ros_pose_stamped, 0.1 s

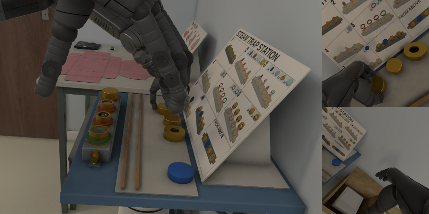R 473 -340 282, 0 0 -100, 100 0 0, 96, tips 15 -12 123, 21 106 124, 4 106 125, -13 107 122, -28 104 102. L 630 196 23, 0 0 -100, -99 11 0, 29, tips 15 -15 124, 15 -74 126, 7 -44 74, -10 -40 66, -22 -39 59. Base. Camera 478 -603 386, 15 90 -41, 99 -12 11
right_pose: {position: {x: 0.4729, y: -0.3395, z: 0.2823}, orientation: {x: -0.707, y: -0.707, z: 0.001, w: 0.001}}
right_gripper: {position: 0.0960}
right_thumb: {thumb_x: 0.0150, thumb_y: -0.0120, thumb_z: 0.1231}
right_index: {index_x: 0.0211, index_y: 0.1057, index_z: 0.1242}
right_middle: {middle_x: 0.0040, middle_y: 0.1063, middle_z: 0.1253}
right_ring: {ring_x: -0.0125, ring_y: 0.1067, ring_z: 0.1216}
right_little: {little_x: -0.0281, little_y: 0.1044, little_z: 0.1022}
left_pose: {position: {x: 0.6299, y: 0.1964, z: 0.0232}, orientation: {x: -0.666, y: 0.746, z: 0.000, w: 0.002}}
left_gripper: {position: 0.0286}
left_thumb: {thumb_x: 0.0149, thumb_y: -0.0153, thumb_z: 0.1242}
left_index: {index_x: 0.0150, index_y: -0.0741, index_z: 0.1257}
left_middle: {middle_x: 0.0066, middle_y: -0.0437, middle_z: 0.0736}
left_ring: {ring_x: -0.0097, ring_y: -0.0400, ring_z: 0.0657}
left_little: {little_x: -0.0216, little_y: -0.0392, little_z: 0.0592}
base: {forward: 0.0000, left: 0.0000, turn_left: 0.000}

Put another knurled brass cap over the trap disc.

right_pose: {position: {x: 0.4728, y: -0.3393, z: 0.2824}, orientation: {x: -0.707, y: -0.707, z: 0.000, w: 0.001}}
left_pose: {position: {x: 0.6296, y: 0.1965, z: 0.0232}, orientation: {x: -0.666, y: 0.746, z: 0.001, w: 0.001}}
left_gripper: {position: 0.0126}
left_thumb: {thumb_x: 0.0159, thumb_y: -0.0333, thumb_z: 0.1212}
left_index: {index_x: 0.0170, index_y: -0.0561, index_z: 0.1217}
left_middle: {middle_x: 0.0066, middle_y: -0.0437, middle_z: 0.0708}
left_ring: {ring_x: -0.0097, ring_y: -0.0400, ring_z: 0.0629}
left_little: {little_x: -0.0206, little_y: -0.0392, little_z: 0.0562}
base: {forward: 0.0001, left: 0.0000, turn_left: 0.000}
